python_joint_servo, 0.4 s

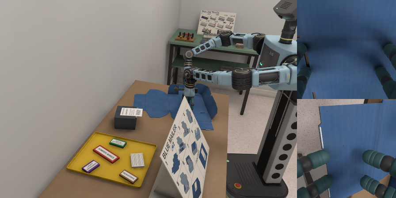R joints 76 62 -100 77 125 -62 -89, 493 -294 5, 0 55 -84, 1 84 55, 35, tips 19 -26 110, 19 25 109, -19 25 109, -19 -26 110. L joints 81 6 -98 58 88 -77 143, 541 14 15, 0 -1 -100, 0 -100 1, 101, tips 18 57 132, 19 -60 130, -19 -60 130, -19 51 131. Torso joints 665. Base. Camera 815 1331 795, -2 -87 -49, -100 0 4
right.servo_j([1.331, 1.079, -1.751, 1.351, 2.178, -1.076, -1.561])
right.gripper.move(0.035)
right.move_thumb(0.019, -0.026, 0.110)
right.move_index(0.019, 0.025, 0.109)
right.move_middle(-0.019, 0.025, 0.109)
right.move_ring(-0.019, -0.026, 0.110)
left.servo_j([1.406, 0.108, -1.713, 1.010, 1.527, -1.338, 2.491])
left.gripper.move(0.101)
left.move_thumb(0.018, 0.057, 0.132)
left.move_index(0.019, -0.060, 0.130)
left.move_middle(-0.019, -0.060, 0.130)
left.move_ring(-0.019, 0.051, 0.131)
torso.move(0.665)
base.move(0.000, 0.000, 0.000)

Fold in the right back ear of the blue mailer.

right.servo_j([1.269, 1.090, -1.665, 1.296, 2.367, -1.144, -1.691])
right.gripper.move(0.034)
right.move_thumb(0.019, -0.025, 0.110)
right.move_ring(-0.019, -0.025, 0.109)
left.servo_j([1.390, 0.087, -1.727, 0.982, 1.516, -1.328, 2.490])
left.gripper.move(0.097)
left.move_thumb(0.018, 0.057, 0.131)
left.move_index(0.019, -0.056, 0.132)
left.move_middle(-0.019, -0.056, 0.131)
left.move_ring(-0.019, 0.056, 0.131)
torso.move(0.664)
